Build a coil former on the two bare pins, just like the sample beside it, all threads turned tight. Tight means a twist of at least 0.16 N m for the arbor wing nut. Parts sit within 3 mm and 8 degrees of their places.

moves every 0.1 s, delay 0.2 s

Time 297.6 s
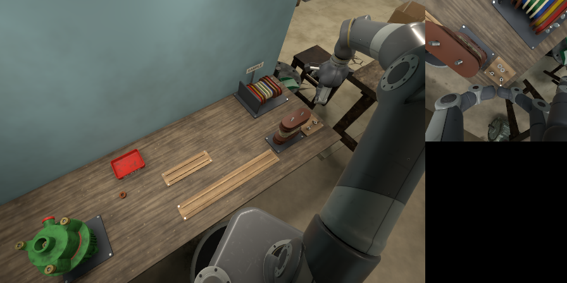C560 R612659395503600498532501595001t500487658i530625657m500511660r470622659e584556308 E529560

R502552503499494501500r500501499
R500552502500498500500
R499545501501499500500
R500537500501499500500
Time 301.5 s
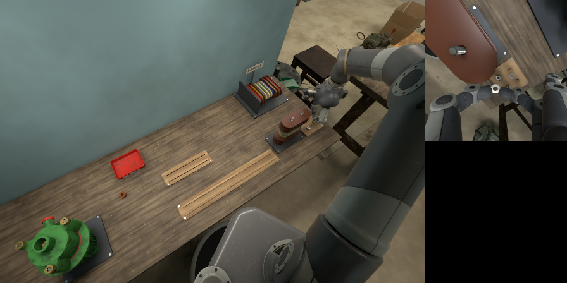C560 R614675385500600497513503599011t500481658i530607671m500515660r470606671e591560307 E529560

R484460470500503500500
R466476477500504501500
R455490487500504500500
R452497498500503500500
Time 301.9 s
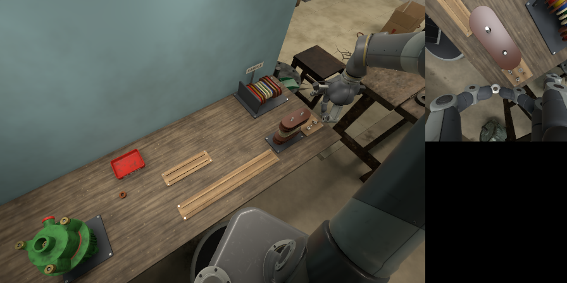C560 R611657373500600498517502599011t500481658i530607671m500515660r470601673e585542292 E529560

R456500504500502500500
R465500506501502500500
R473500504
R481499503500501501500
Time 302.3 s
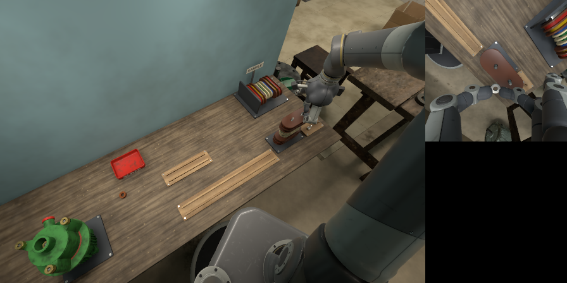C560 R590655371500600500522500598011t500481658i530607671m500515660r470600674e576535287 E529560

R490500502
R496501501
hold
hold
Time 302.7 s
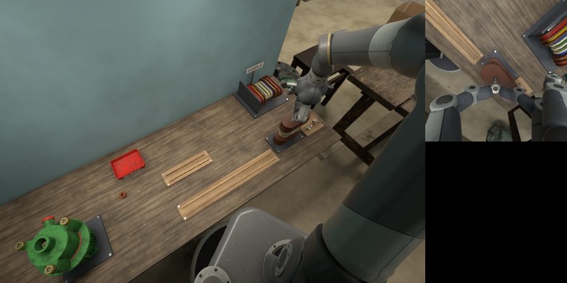C560 R583655372500600500523500597011t500481658i530607671m500515660r470600674e572535288 E529560

hold
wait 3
R501506500
R501513500
R500516500
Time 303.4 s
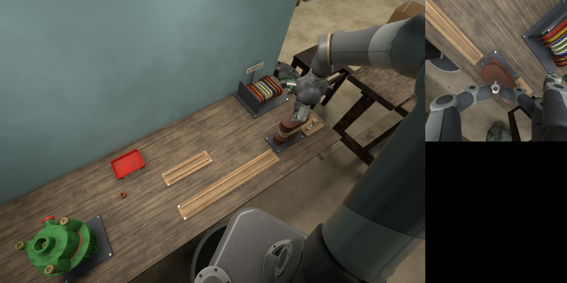C560 R582655372500600500523500597011t500481658i530607671m500515660r470600674e572535288 E529560

R500515499
R500511499
R500507500
R500506500
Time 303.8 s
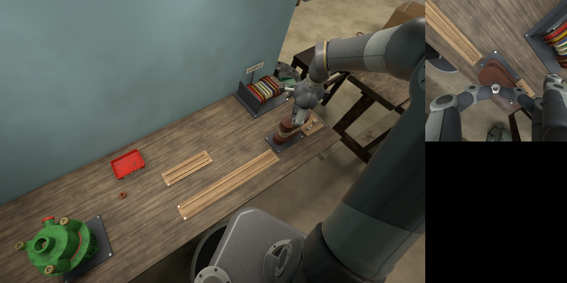C560 R583661372500600500523500597011t500481658i530607671m500515660r470600674e574537291 E529560

R500507500
R500510500e505504503
R500512500
hold
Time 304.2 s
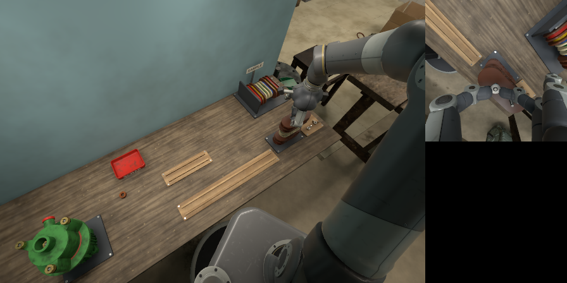C560 R583663373500600500523500597011t500481657i530607671m500515659r470600674e574537292 E529560

hold
hold
R500506500
R500501500
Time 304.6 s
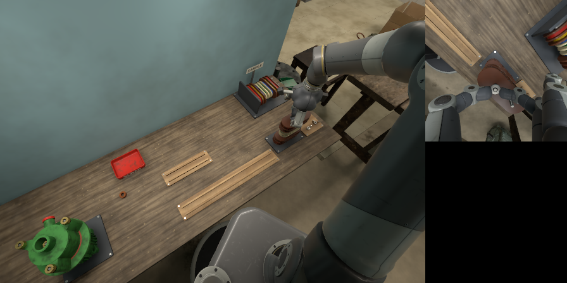C560 R583663373500600501523499597012t500480655i530607671m500516658r470600674e575538292 E529560

R501500499
R501499499
hold
R501501500m500495498
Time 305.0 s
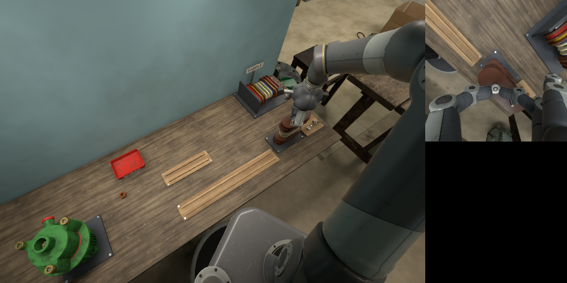C560 R583663372500600500523500597011t500481657i530607671m500516660r470600674e575537291 E529560

R501503500
R500505500
R500506500
R500506500
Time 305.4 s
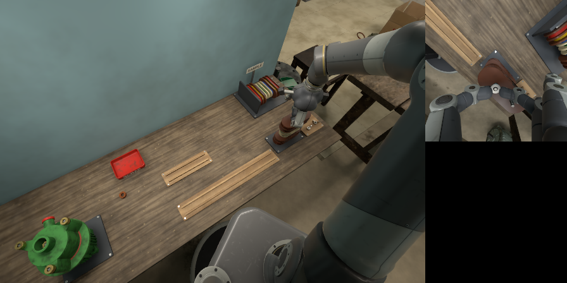C560 R583664372500600500523500597011t500481657i530607671m500515660r470600674e575538292 E529560

R500504500
R500502500
hold
hold
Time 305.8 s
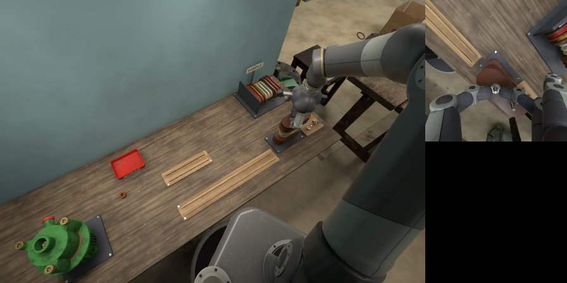C560 R583666372500600500523500597011t500481657i530607671m500515660r470600674e575538293 E529560

hold
Rt500501500i500502499m500497499
Rt500501500i500501500m500499500
Rt500498500m500502500
Rt500497500m500503500
Rm500504500
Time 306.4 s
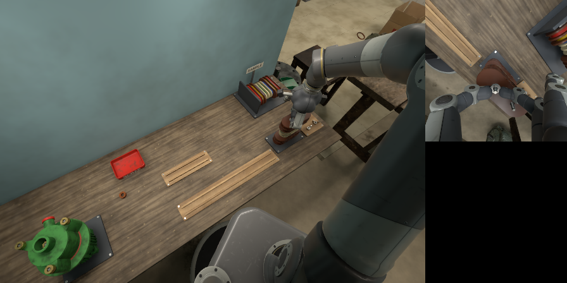C560 R583666372500600500523500597011t500481657i530608670m500515660r470600674e575538293 E529560

Ri500505496r500507496
Ri500511492r500515491
Ri500510493m500501500r500516490
R500495500r500515490
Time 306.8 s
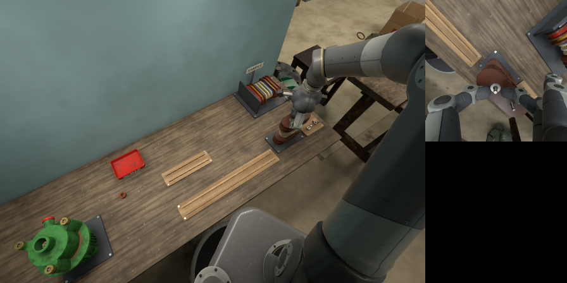C560 R583666372500600500523500597017t500478657i530607671m500519660r470603672e575538293 E529560

R500485501500501500500i500510492r500512491
R503480508500508500500i500506495
R507484521500520500500i500506494r500505496
R509489533500529500500i500504496
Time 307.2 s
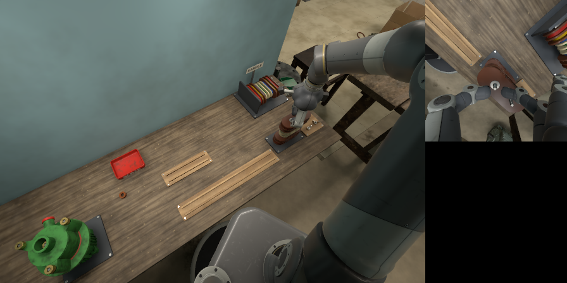C560 R583662373500600500526500597018t500478657i530619662m500520660r470621660e575537292 E529560

R511492538500534500500r500501499
R512492537500536500500
R514493535500536500500
R517496529500535500500r500502498
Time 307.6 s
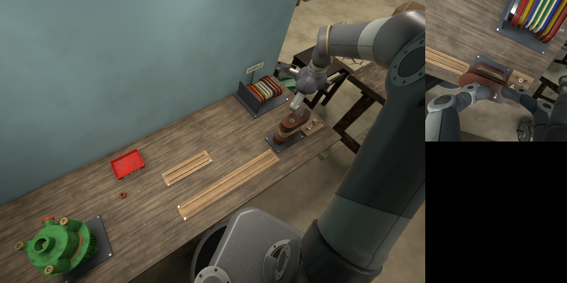C560 R587657385500600500561500580018t500478657i530623658m500520660r470625657e573542298 E529560

R520501520500535499500
R524511508501536499500
R528527498501536500500
R531541491501534500500e513514507
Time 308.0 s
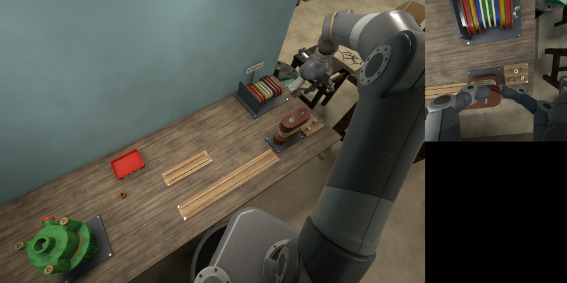C560 R596656398500600499596500528018t500478657i530624657m500520660r470622659e572551309 E529560

R532550487501532500500
R530550485501529500500
R526546486500526499500
R523540487500522499500
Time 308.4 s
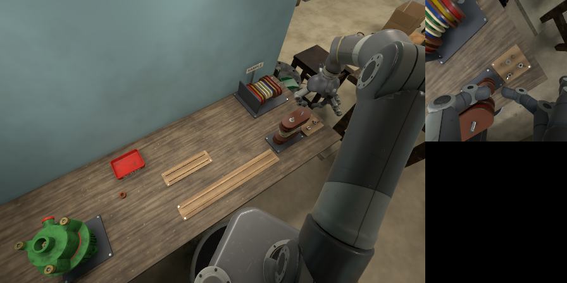C560 R609675394499600500597501477018t500478657i530624657m500520660r470622659e577558312 E529560

R519533490501518499500
R514525492501514500500
R509517494500509500500
R505509497500505499500
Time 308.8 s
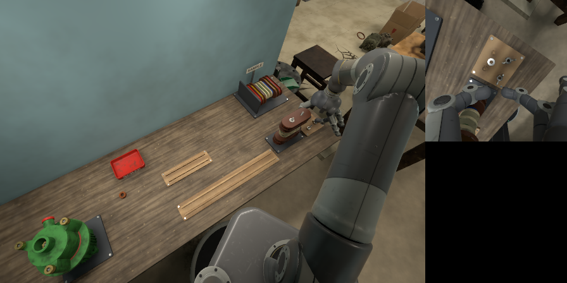C560 R619691389500600500585500447018t500478657i530624657m500520660r470622659e581565316 E529560

R502503499
hold
R500500500500500500500
hold
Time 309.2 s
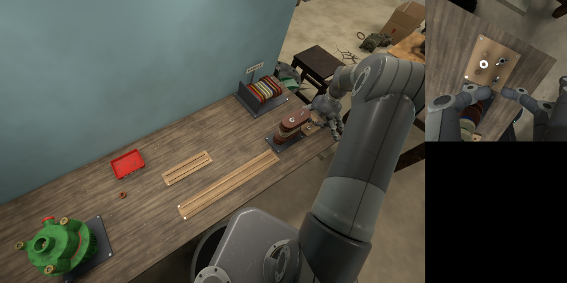C560 R621695387500600500581500441018t500478657i530624657m500520660r470622659e583568317 E529560

hold
R499508500
R499516500
R499519500
R499517500
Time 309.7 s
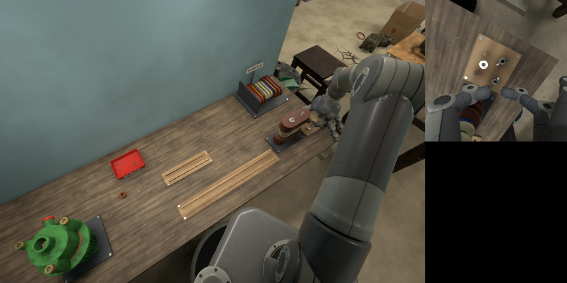C560 R621698387500600500581500441018t500478657i530624657m500520660r470622659e583568318 E529560

R499514500
R500510500
R500506500
hold
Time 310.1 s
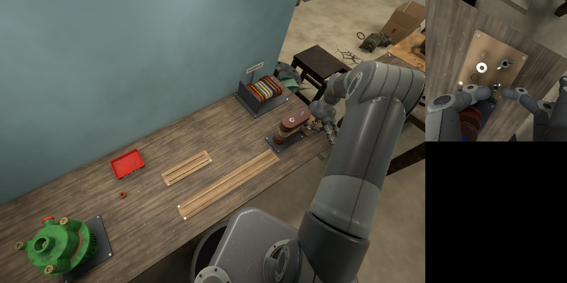C560 R620705388500600500581500441018t500478657i530624657m500520660r470622659e583573320 E529560

hold
hold
Rt500505501m500495500r500502498
hold
Rm500495500
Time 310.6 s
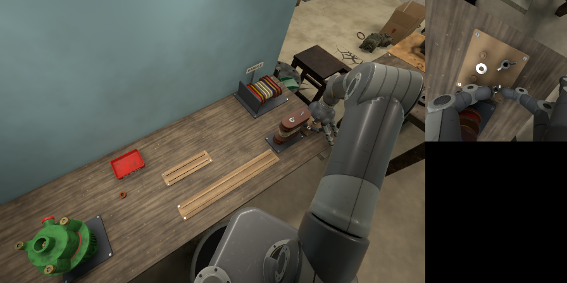C560 R620706388500600500581500441018t500478657i530624657m500520660r470622659e584574320 E529560

Rt500504500m500495500r500503497
Rt500499499m500499499
Rt500501498i500498502m500496497r500502498
Rt500502498i500495505m500495497r500499500
Ri500493506r500498502
R500494500i500492506r500498502
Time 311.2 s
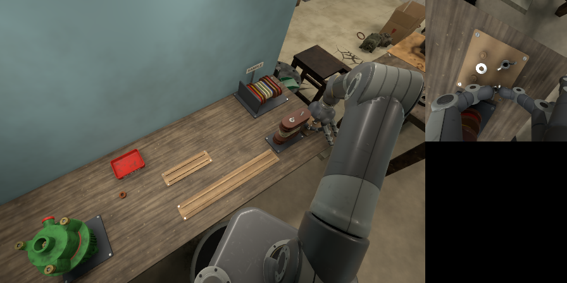C560 R620705388500600500581500441010t500482658i530624657m500515660r470621660e584574320 E529560

R500484500t500503499i500495504r500499500
R499470499i500494504m500495498r500499501
R498455498t500504498i500492505r500498502
R496444498t500505498m500494498r500493505e493468482
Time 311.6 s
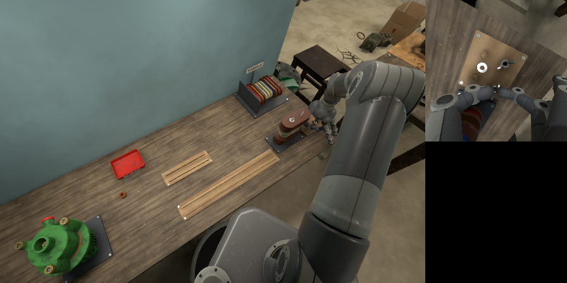C560 R620704387500600500581500441008t500482658i530616664m500514659r470617664e583572319 E529560

R495439497t500505497i500492505m500493497r500495504
R491438495t500506497i500492505m500492496r500495504
R484440492i500492505m500491495r500495503
R472448487i500492504r500497502
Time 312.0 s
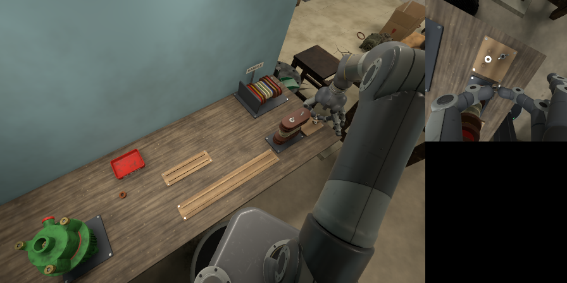C560 R619683387500600501581500441008t500482658i530609669m500514660r470613667e579558312 E529560

R458463480499501501500i500493503r500497502
R450479477r500496502
R449492476i500496502r500497502
R455499478499500500500
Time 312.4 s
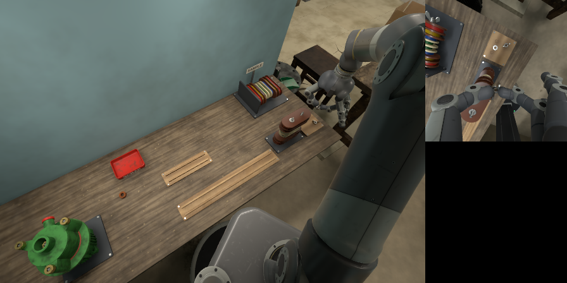C560 R607657381500600501580500440008t500482658i530598674m500514660r470608670e569543301 E529560

R463500482r500497502
R472500487r500498501
R481500491
R489500495
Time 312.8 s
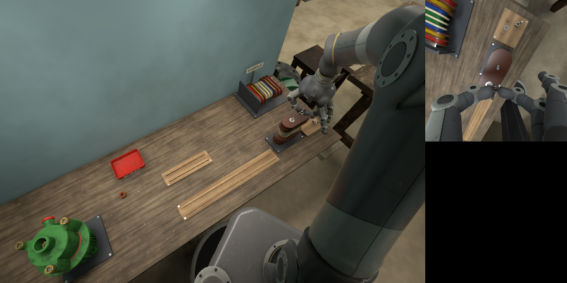C560 R589655372500600501580500440008t500482658i530595676m500514660r470606672e560534292 E529560

Rr500499500
hold
R501500500r500498501
R500500500500501500500r500496502
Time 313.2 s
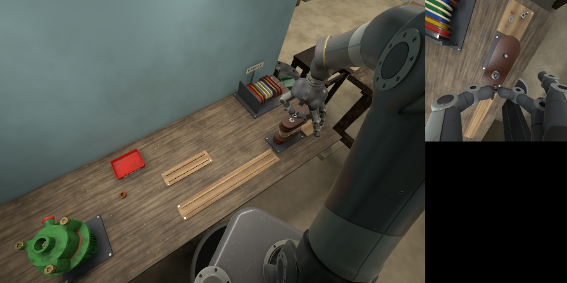C560 R581655369500600500580500440008t500482658i530595676m500514660r470603673e558532289 E529560

R500500500
hold
hold
R502505503r500498501
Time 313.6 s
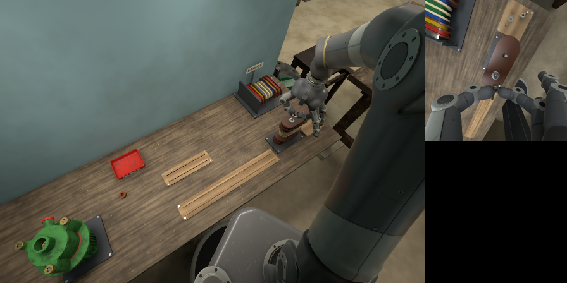C560 R581655369500600500580500439008t500482658i530595676m500514660r470599675e558532290 E529560

R504510506
R504512506
R503511504
R501507501
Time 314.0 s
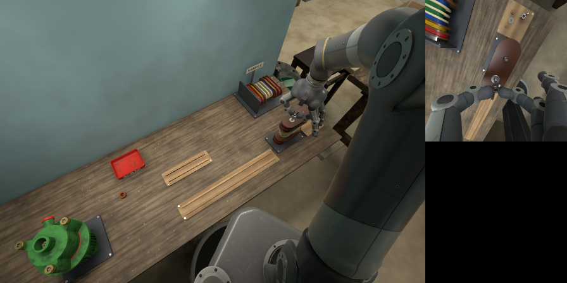C560 R582658371500600500580500439008t500482658i530595676m500514660r470597676e558534292 E529560

R500506500
R500506500
R500506500
hold
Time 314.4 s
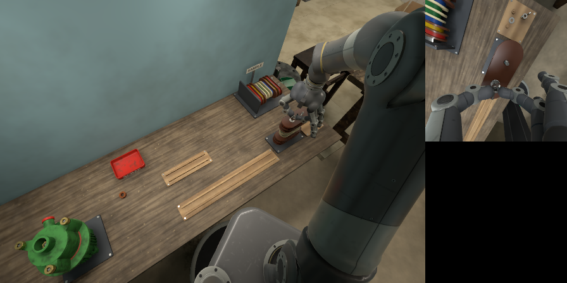C560 R583661372500600500580500439008t500482658i530595676m500514660r470597676e559535294 E529560

R500501499
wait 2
R500500499t500503498m500495498
R500498499t500500499m500499500
R500496499t500498500m500502500
R500494500t500497500m500503500
R500494500t500496500m500505500
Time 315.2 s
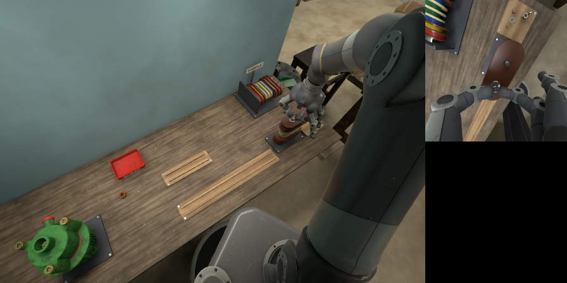C560 R583662371500600500580500439008t500482658i530595676m500513660r470597676e559536295 E529560

R500496500t500489501i500514493m500512500r500512493
R500496500t500483501i500520489m500519500r500517490
R500496500t500482507i500520488m500525513r500516490
R500496500t500478517i500515489m500523518r500515489
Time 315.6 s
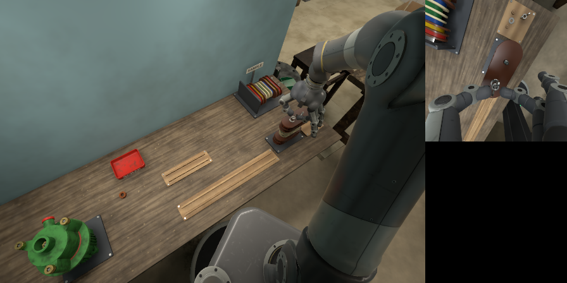C560 R583660371500600500580500439017t500478658i530597675m500519660r470599675e559535294 E529560

R500496501t500484516i500512491m500515515r500512490
R499497502500503500500i500509493r500510492
R498499503500506500500
R497501504500507500500i500502498
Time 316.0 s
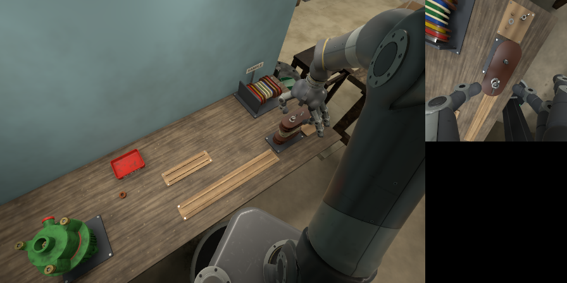C560 R583658372500600500580500439068t500455672i530619662m500546676r470618662e558534293 E529560

R497501505500507500500r500501499
R498500505500506500500t500501499
R498499504500506500500i500503497
R498500504500507500500
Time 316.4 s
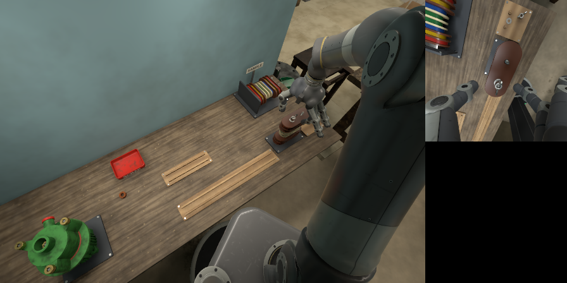C560 R582658373500600500573500432073t500450676i530623659m500547678r470624657e557535294 E529560

R497500505500507500500
R497500505500507500500
R497500504500507500500
R498500504500506500500
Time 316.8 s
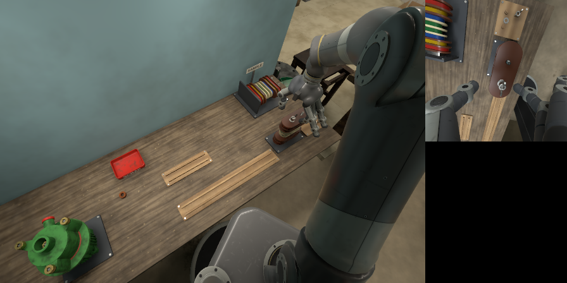C560 R581658376500600500566500425073t500451676i530622659m500547678r470625657e556536296 E529560

R498500504500506500500
R497500505500507500500
R496500504500507500500e501501502
R490500500
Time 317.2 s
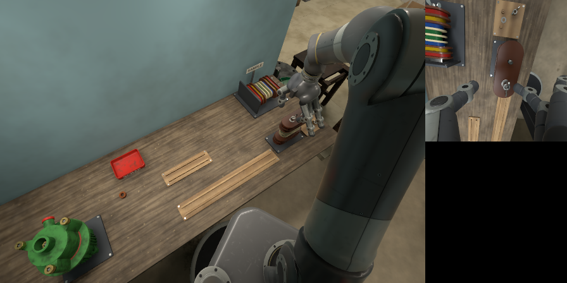C560 R579658377500600500557500418073t500451676i530622659m500547678r470625657e555537297 E529560

R485500497
R483500500
R486500505
R493500510
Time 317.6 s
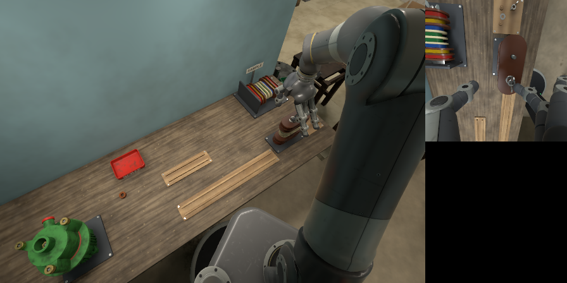C560 R575658378500600500552500415073t500451676i530622659m500548678r470625657e554537297 E529560

R498500513m500496501
R505500515m500495501
R512500515m500493500
R519501512
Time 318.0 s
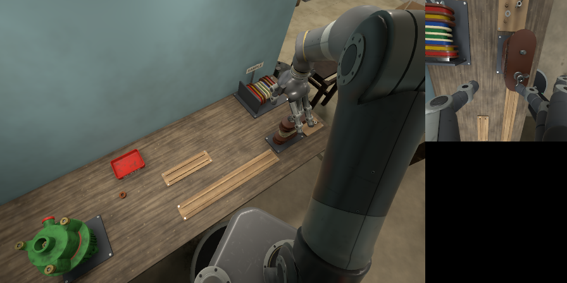C560 R572658382500600500552500415077t500451676i530622659m500551678r470625657e553538299 E529560

R523502508m500495500
R521501502m500498500
R517501495m500502500
R509501489m500504500
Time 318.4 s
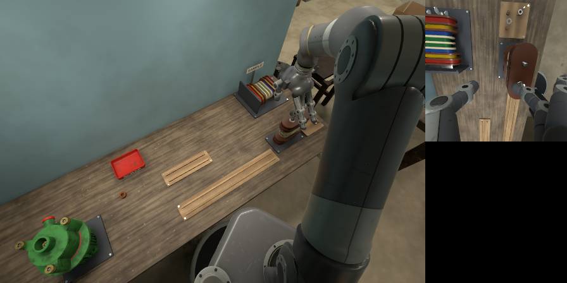C560 R577658386500600499552499414068t500451676i530622659m500542678r470625657e555542303 E529560

R502501485m500506500
R495501484m500508501
R489501485m500508501
R484500488m500508501
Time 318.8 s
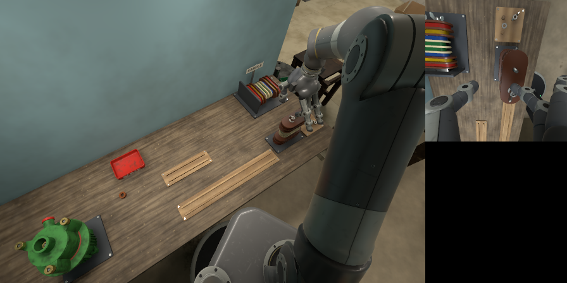C560 R581658384500600500552500415066t500451676i530622659m500541678r470625657e556540301 E529560

R480501491m500506500
R481501498
R485500504m500498500
R491500510m500495500
